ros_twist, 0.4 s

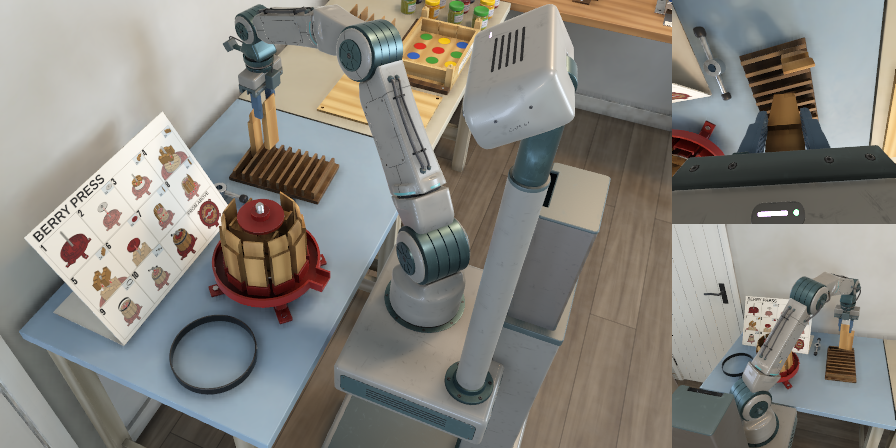R 577 -291 197, 0 -1 -100, -12 -99 1, 39. Base. Camera -96 795 1146, 28 -62 -73, -91 -40 0

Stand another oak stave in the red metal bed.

twist: {linear: {x: -0.126, y: 0.224, z: 0.068}, angular: {x: -0.08, y: 0.03, z: -1.11}}
gripper: {position: 0.029}
cmd_vel: {linear: {x: 0.000, y: 0.000}, angular: {z: 0.000}}
